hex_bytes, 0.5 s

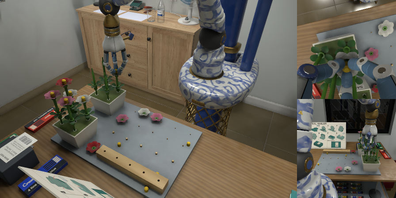R -138 439 802, 0 100 0, 25 0 -97, 10, tips 0 -12 147, 10 5 147, -13 8 146. Base. Camera 1426, 0 60 80, 100 1 0

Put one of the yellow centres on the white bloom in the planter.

80380D81F800800800FFF8008008008008008007F17FA807800800800
